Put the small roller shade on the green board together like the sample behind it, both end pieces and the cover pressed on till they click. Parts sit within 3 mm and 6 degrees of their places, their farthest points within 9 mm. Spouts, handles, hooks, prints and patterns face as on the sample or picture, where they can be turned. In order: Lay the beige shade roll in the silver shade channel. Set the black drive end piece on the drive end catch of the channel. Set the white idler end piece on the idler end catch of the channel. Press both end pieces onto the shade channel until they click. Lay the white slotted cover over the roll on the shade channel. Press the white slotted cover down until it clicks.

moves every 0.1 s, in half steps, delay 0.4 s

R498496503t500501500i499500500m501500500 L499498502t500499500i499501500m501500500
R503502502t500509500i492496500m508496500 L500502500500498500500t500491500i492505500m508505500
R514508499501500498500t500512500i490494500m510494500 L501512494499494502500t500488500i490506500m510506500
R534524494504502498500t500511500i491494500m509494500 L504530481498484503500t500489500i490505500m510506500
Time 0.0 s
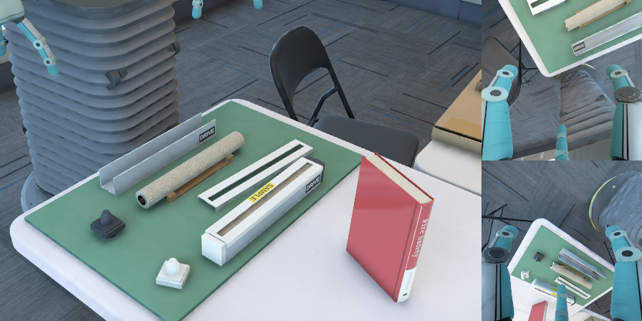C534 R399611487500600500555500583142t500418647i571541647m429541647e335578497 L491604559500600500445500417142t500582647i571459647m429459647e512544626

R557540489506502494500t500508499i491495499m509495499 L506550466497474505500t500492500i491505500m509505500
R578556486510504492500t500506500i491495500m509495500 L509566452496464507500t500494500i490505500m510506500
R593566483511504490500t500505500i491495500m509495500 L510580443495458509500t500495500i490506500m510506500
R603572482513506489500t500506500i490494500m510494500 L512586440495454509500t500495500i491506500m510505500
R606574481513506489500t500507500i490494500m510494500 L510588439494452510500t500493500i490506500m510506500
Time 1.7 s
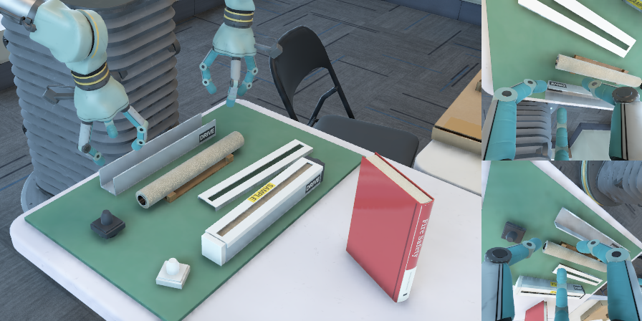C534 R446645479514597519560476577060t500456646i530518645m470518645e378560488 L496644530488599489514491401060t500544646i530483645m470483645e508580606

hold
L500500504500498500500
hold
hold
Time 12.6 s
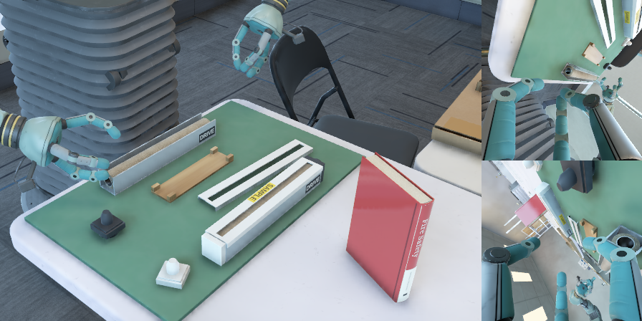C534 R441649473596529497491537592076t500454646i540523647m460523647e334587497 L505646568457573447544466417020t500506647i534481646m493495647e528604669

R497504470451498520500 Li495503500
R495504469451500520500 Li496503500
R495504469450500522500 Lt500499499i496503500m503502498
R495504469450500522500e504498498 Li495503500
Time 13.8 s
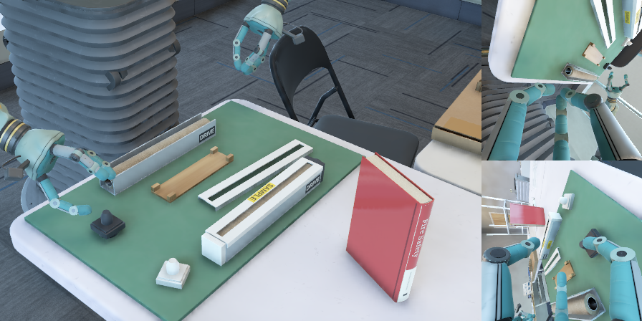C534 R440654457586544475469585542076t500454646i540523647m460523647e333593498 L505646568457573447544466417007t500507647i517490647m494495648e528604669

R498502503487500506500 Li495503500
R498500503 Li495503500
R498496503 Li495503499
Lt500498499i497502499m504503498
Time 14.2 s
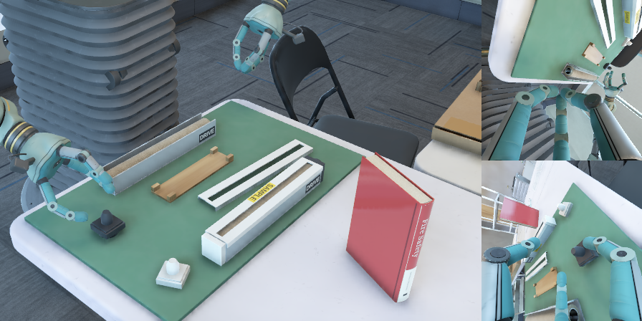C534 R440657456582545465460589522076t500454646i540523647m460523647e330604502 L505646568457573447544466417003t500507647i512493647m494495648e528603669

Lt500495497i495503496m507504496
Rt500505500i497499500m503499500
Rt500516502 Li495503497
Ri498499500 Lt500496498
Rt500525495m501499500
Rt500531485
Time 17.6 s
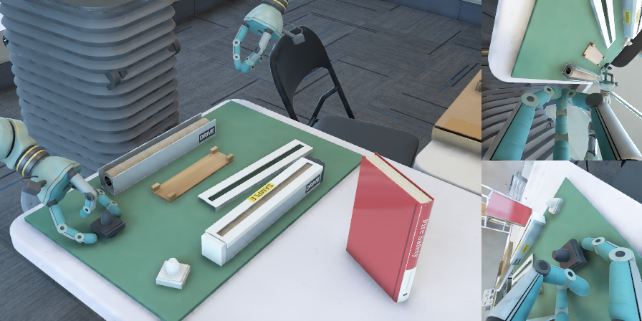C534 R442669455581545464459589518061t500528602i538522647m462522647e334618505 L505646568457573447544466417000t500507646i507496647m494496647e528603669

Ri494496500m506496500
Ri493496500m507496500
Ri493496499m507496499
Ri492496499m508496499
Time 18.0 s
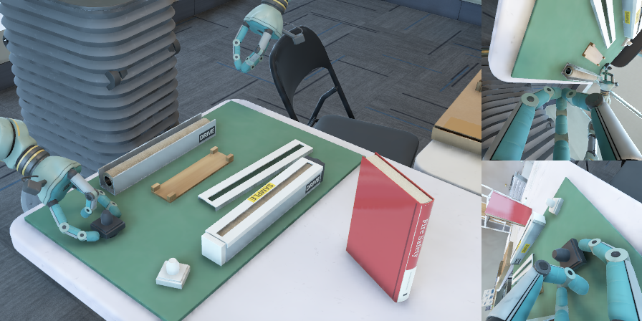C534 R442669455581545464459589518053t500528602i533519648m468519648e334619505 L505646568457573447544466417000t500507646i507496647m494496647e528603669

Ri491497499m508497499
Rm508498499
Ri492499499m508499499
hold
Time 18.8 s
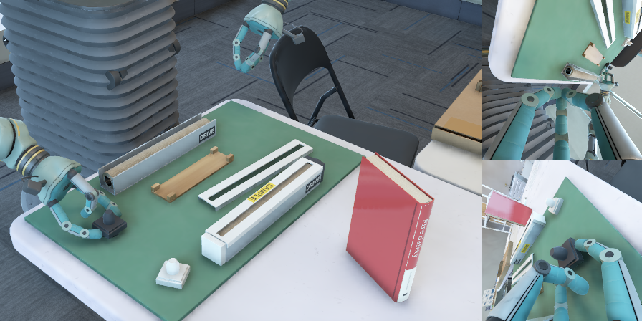C534 R442669455581545464459589518047t500528602i530515649m471515649e334619505 L505646568457573447544466417000t500507646i507496647m494496647e528603669

R500428507526520504500
R508420518533524503500
R516424532537528503500
R526444555540530503500e521502487
R536460572542530504500e537524489
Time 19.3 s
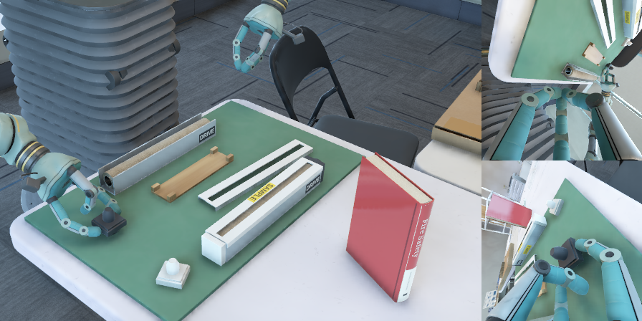C534 R442666455580547463459588523047t500528602i530515649m471515649e334617505 L505646568457573447544466417000t500507646i507496647m494496647e528603669

R545478589542530504500e550542490
R549486598542530504500e563554491
R552492605542530504500
R552494605542530504500
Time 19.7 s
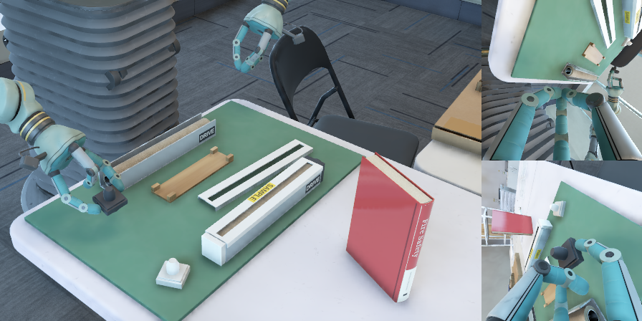C534 R444656458574556462462581545047t500528602i530515649m471515649e334614503 L505646568457573447544466417000t500507646i507496647m494496647e528604669

R553494603539528504500e590536481
R552494600539526504500e587490463
R551494599537526503500e587450447
R549496598539528504500e591436444
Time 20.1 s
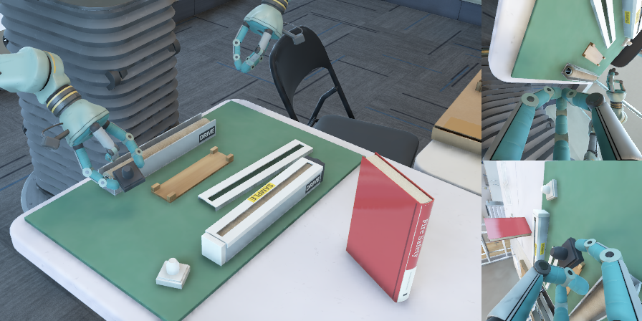C534 R451653473567565464470567567047t500528602i530515649m471515649e342621502 L505646568457573447544466417000t500507646i507496647m494496647e528604669

R548496600539530504500e598450455
R550496601542530504500e605472471
R552494605542530504500e611494484
R552496605542530504500e611510496
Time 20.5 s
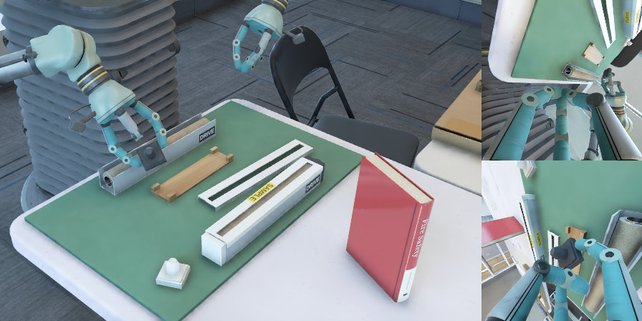C534 R460653489560574470480551584047t500528602i530515649m471515649e356623497 L505646568457573447544466417000t500507646i507496647m494496647e528603669

R552496605542530504500e613520506
R552496605542528504500
R552496605542528504500
R554496606544528505500e603520521
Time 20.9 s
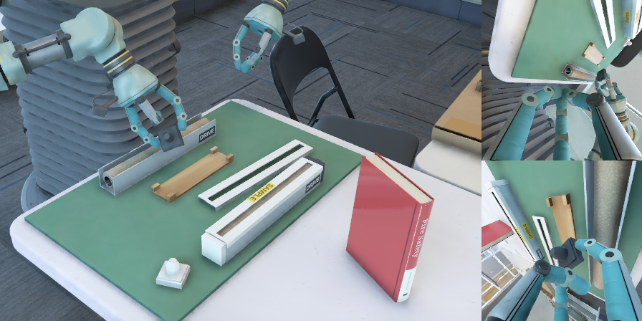C534 R467653504554581477494531595047t500528602i530515649m471515649e371616492 L505646568457573447544466417000t500507646i507496647m494496647e528603669

R555496604544530505500e600508519
R553496603542530504500e596496519
R548502596542530504500e580502522
R543510585540528503500e563516528
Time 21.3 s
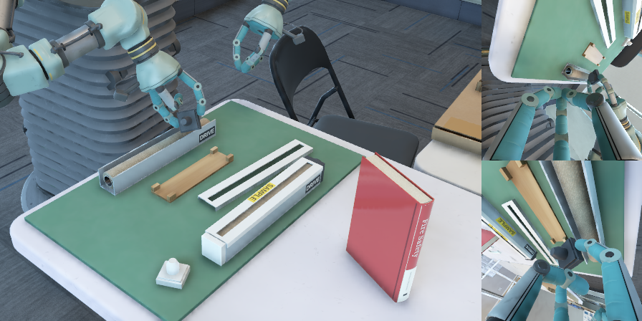C534 R475654521549586488509509599047t500528602i530515649m471515649e388620493 L505646568457573447544466417000t500507646i507496647m494496647e528603669

R533524566539528504500
R523538548537526503500
R513552529536526502500
R504562514534524501500
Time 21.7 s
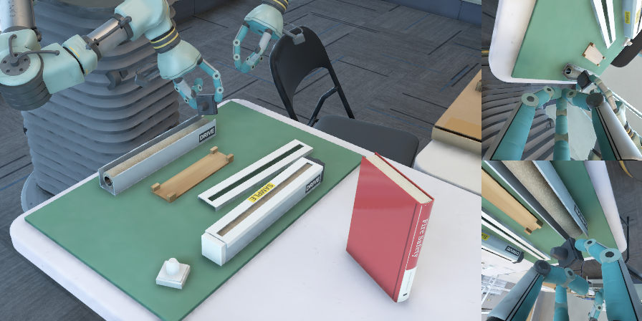C534 R484654537546589500525487596047t500528602i530515649m471515649e403621496 L505646568457573447544466417000t500507646i507496647m494496647e528604669

R500556504527520502500
R498544499521514500500
R498526499512508500500
hold
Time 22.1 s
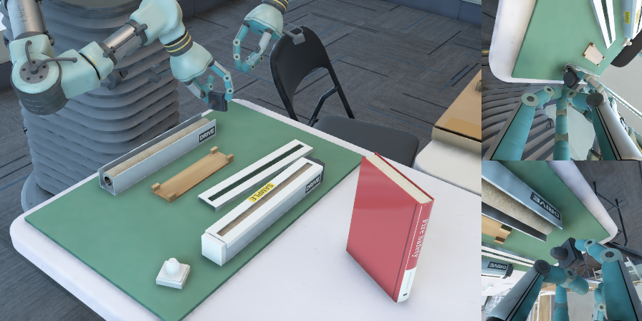C534 R488658546545589510538471588047t500528602i530515649m471515649e407627501 L505646568457573447544466417000t500507646i507496647m494496647e528603669

hold
R499498502500502500500
R499498502
hold
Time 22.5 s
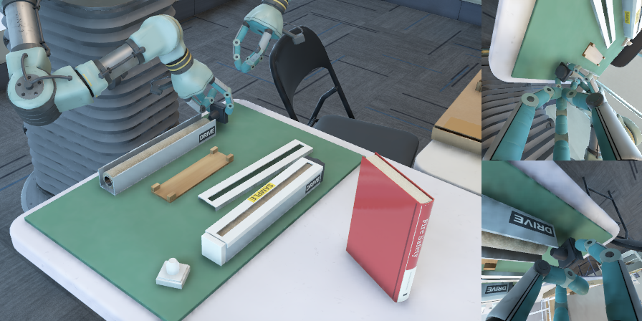C534 R488667547546587519547458578047t500528602i530515649m471515649e402635505 L505646568457573447544466417000t500507646i507496647m494496647e528603669

hold
hold
hold
R498498499
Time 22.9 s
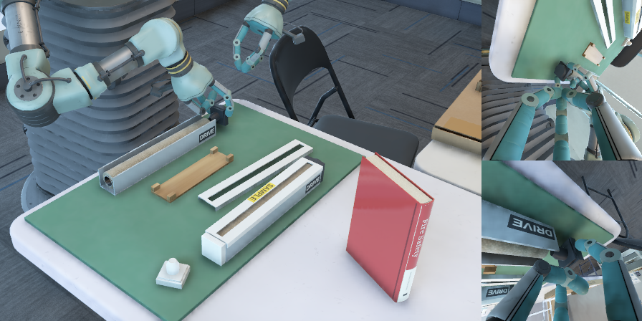C534 R488668547546587519548458577047t500528602i530515649m471515649e401636505 L505646568457573447544466417000t500507646i507496647m494496647e528603669

hold
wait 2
R496500495500502504500
R492504493498502508500
R489506487497502510500
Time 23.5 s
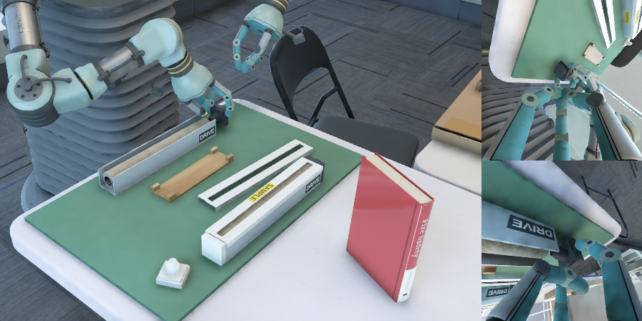C534 R488668547546587519548458577047t500528602i530515649m471515649e401636505 L505646568457573447544466417000t500507646i507496647m494496647e528603669

R486506485497502510500
R484502484
R483500485
R487498487
R491498492
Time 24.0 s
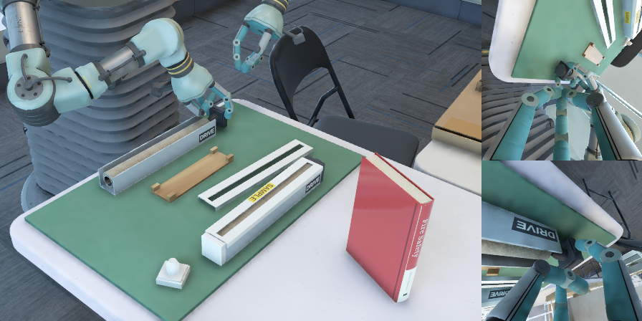C534 R488669546543588518550460577047t500528602i530515649m471515649e402635505 L505646568457573447544466417000t500507646i507496647m494496647e528603669

hold
hold
hold
hold
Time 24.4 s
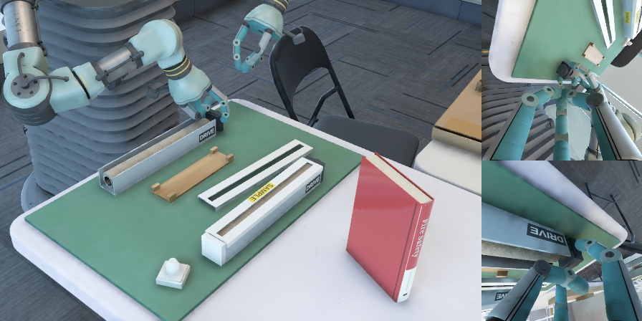C534 R485669543541590517552462577047t500528602i530515649m471515649e400634503 L505646568457573447544466417000t500507646i507496647m494496647e528603669

Ri509505500m491505500
Ri510506501m491505501
Ri510506501m490506501
Ri506504499m493504499
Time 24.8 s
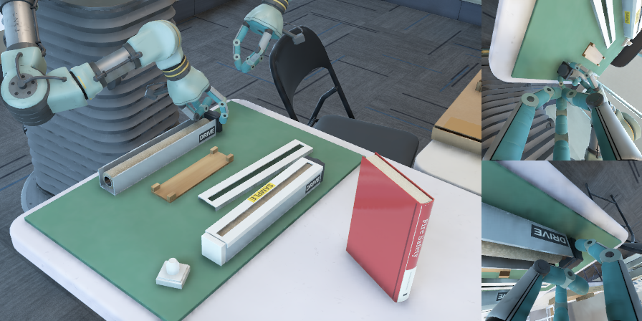C534 R485669543541590517552462577047t500528602i530515649m471515649e400634503 L505646568457573447544466417000t500507646i507496647m494496647e528603669

Ri504503498m496503498
Ri503503498m497503498
Ri500502498m499502498
Ri499500498
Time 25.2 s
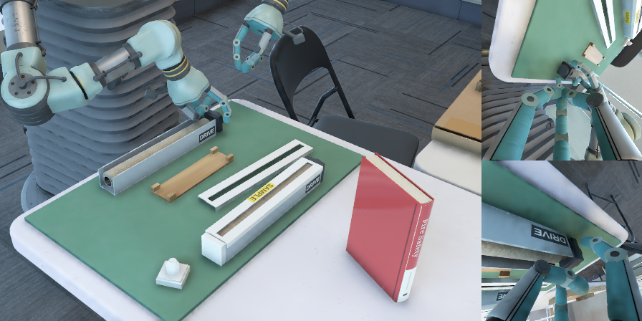C534 R485669543541590517552462577061t500528602i540521650m462520650e400634503 L505646568457573447544466417000t500507646i507496647m494496647e528603669

hold
hold
R497492501 Lm505501498
R497482501
R497466501 Lm505501497
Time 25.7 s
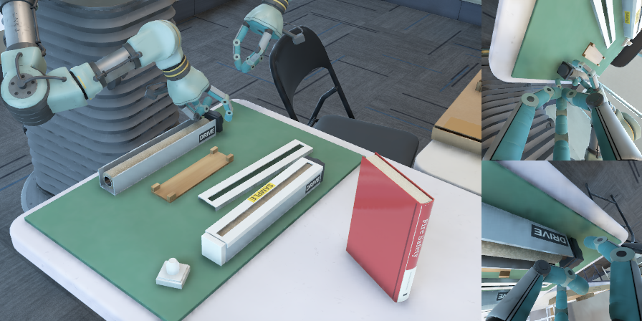C534 R485669543541590517552462577066t500528602i542524648m459523647e400634503 L505646568457573447544466417000t500507646i507496647m494496647e528603669

R499450502
R500440500
R499438502
R500448500
R497460501
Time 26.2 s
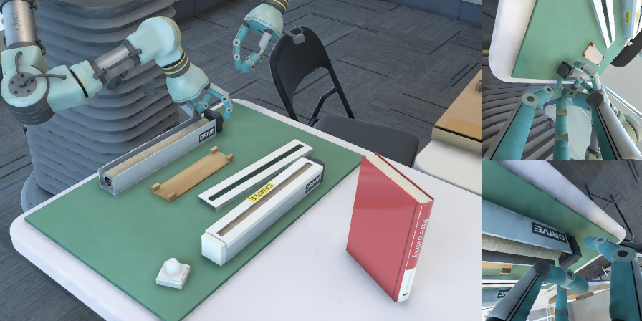C534 R485667543541590517552462577065t500528602i541523647m459523647e400633503 L505646568457573447544466417000t500507646i507496647m494496647e528603669

Lm505502498
hold
R499494502
hold
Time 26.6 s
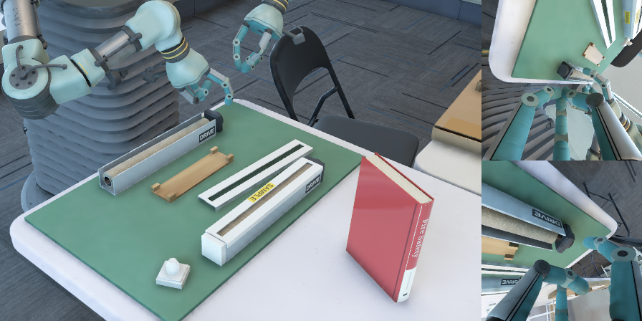C534 R485658542541590517552462577065t500528602i541523647m459523647e403628500 L505646568457573447544466417000t500507646i507496647m494495647e528603669

hold
R499496502497496498500
R499494502492492498500
R499488502481484496500
R498484499474478496500
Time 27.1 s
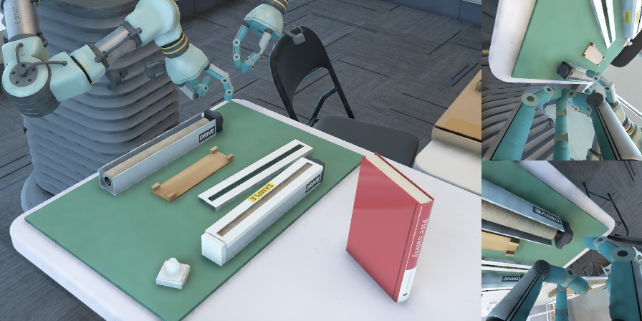C534 R485656542541590517552462577065t500528602i541523647m459523647e403627500 L505646568457573447544466417000t500507646i507496647m494495647e528603669

R496484484466472494500
R492486465465468493500
R488490437463466492500
R485492415460466493500
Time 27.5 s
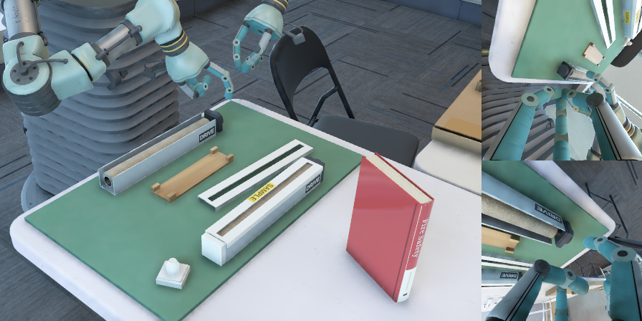C534 R485655542541590514547465581065t500528602i541523647m459523647e404626499 L505646568457573447544466417000t500507646i507496647m494495647e528603669

R483494395460466493500
R482496385460466493500
R481498378460466493500
R481498378460466493500
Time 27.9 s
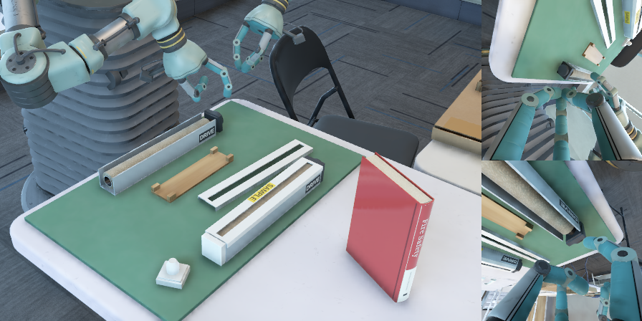C534 R484654536543590504532480593065t500528602i541523647m459523647e404620496 L505646568457573447544466417000t500507646i507496647m494495647e528603669

R481498378460468493500
R481498378460468493500 Lm505503498
R480498377461466491500
R480498377461466491500e433474491
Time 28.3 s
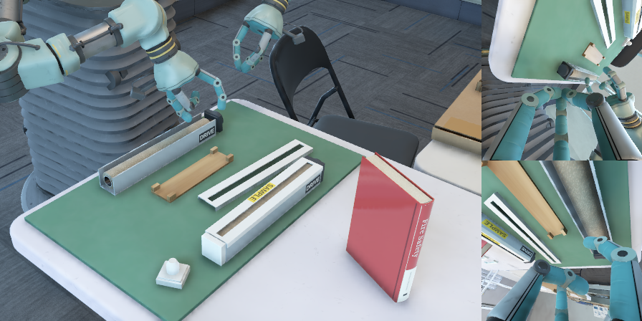C534 R482654521546588495515498599065t500528602i541523647m459523647e394614492 L505646568457573447544466417000t500507646i507496647m494495647e528603669

R480498377460466493500 Lm505502497
R480498379460466493500
R480498379460466493500
R481498378460466493500
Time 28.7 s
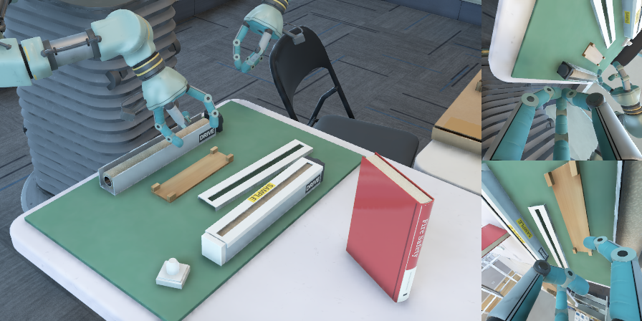C534 R480654498553584485495521598065t500528602i541523647m459523647e382611489 L505646568457573447544466417000t500507646i507496647m494496647e528603669

R480498377460468493500
R480496377461468491500
R480498377461466491500
R480498377461466491500
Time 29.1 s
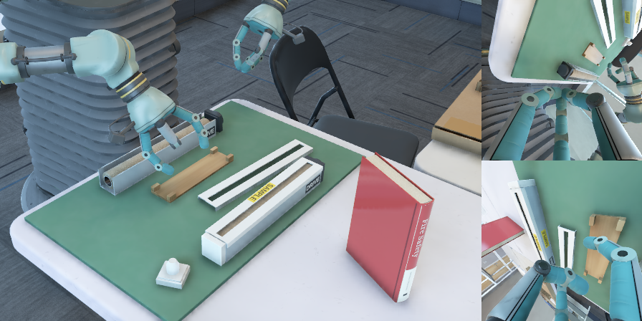C534 R477654479559577478479541589065t500528602i541523647m459523647e372607488 L505646568457573447544466417000t500507646i507496647m494496647e528604669

R480498377460466493500
R481498378458468492500
R483498386460468493500e520500498
R484498393463470492500e528512500
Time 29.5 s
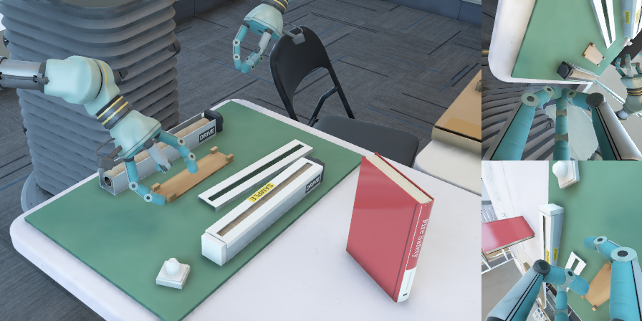C534 R475654459567570475466559574065t500528602i541523647m459523647e367605488 L505646568457573447544466417000t500507646i507496647m494496647e528604669

R485500408463470492500e533526503
R486508425463470492500
R491518448460468493500
R494524471460468493500
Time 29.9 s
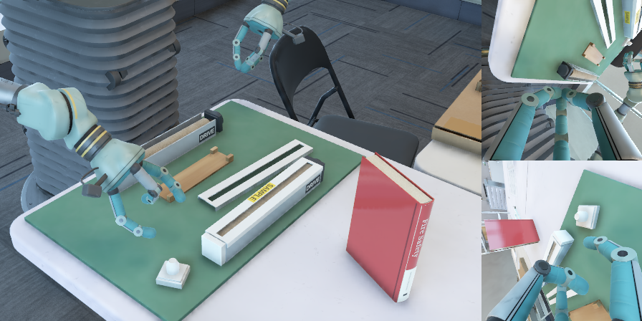C534 R472654442574562474458572556065t500528602i541523647m459523647e366605488 L505646568457573447544466417000t500507646i507496647m494496647e528604669

R495524488466472494500
R498520499473478495500
R499512502483486497500
hold
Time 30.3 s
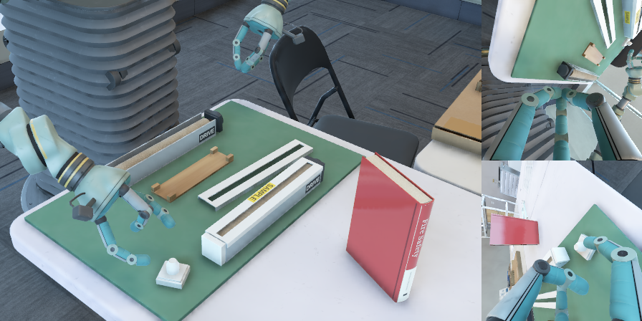C534 R471656428581553476454583530065t500528602i541523647m459523647e371610489 L505646568457573447544466417000t500507646i507496647m494496647e528604669

hold
hold
hold
hold
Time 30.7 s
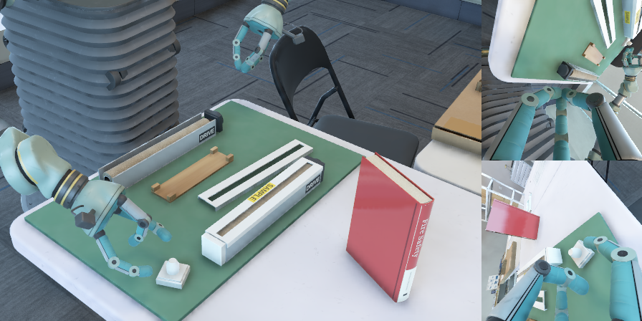C534 R470659427585548478454588513065t500528602i541523647m459523647e373616491 L505646568457573447544466417000t500507646i507496647m494496647e528604669

hold
hold
R500494504
hold
R500494504
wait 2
R501500503
R503508502
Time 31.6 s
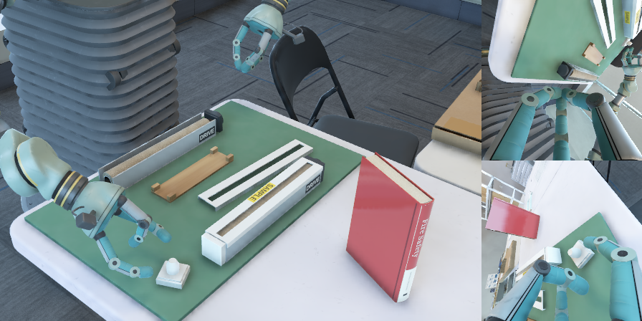C534 R471659427585548479454588512065t500528602i541523647m459523647e374616491 L505646568457573447544466417000t500507646i507496647m494496647e528604669

R508522502
R511534502
R512542500
R512544500
R510536499
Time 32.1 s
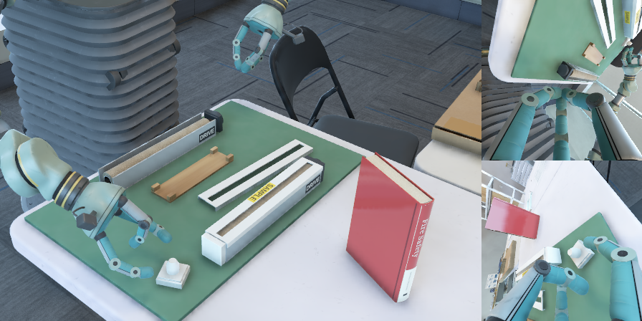C534 R471660427585548479454588512065t500528602i541523647m459523647e374617491 L505646568457573447544466417000t500507646i507496647m494496647e528604669

R508528502
hold
hold
Ri500501500m500501500
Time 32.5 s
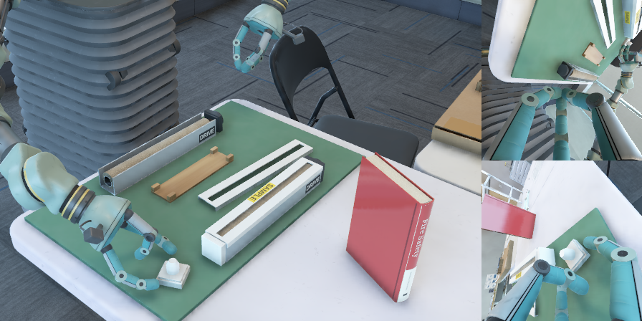C534 R473666427585548479454588512065t500528602i541523647m459523647e379620493 L505646568457573447544466417000t500507646i507496647m494496647e528604669

Ri499503501m500503500
Ri499504501m500504500
Ri499506501m500505500
Ri492498501m508498501
